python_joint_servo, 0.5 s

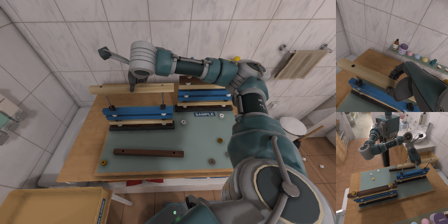R joints 82 54 -72 118 52 -86 97, 569 -145 1170, 19 29 -94, 87 -50 2, 18, tips 14 31 124, 23 64 125, 6 64 125, -10 43 56, -22 42 51. Torso joints 799. Base. Head -32 50. Camera 120 -46 1517, 55 -34 -76, -53 -85 0
arm.servo_j([1.440, 0.944, -1.259, 2.061, 0.912, -1.496, 1.697])
arm.gripper.move(0.018)
arm.move_thumb(0.014, 0.031, 0.124)
arm.move_index(0.023, 0.064, 0.125)
arm.move_middle(0.006, 0.064, 0.125)
arm.move_ring(-0.010, 0.043, 0.056)
arm.move_little(-0.022, 0.042, 0.051)
torso.move(0.799)
base.move(0.000, 0.000, 0.000)
head.move(-0.559, 0.865)

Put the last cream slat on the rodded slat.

arm.servo_j([1.422, 0.953, -1.304, 2.066, 0.876, -1.454, 1.723])
arm.gripper.move(0.003)
arm.move_thumb(0.017, 0.055, 0.115)
arm.move_index(0.022, 0.052, 0.121)
arm.move_middle(0.005, 0.052, 0.120)
arm.move_little(-0.021, 0.041, 0.051)
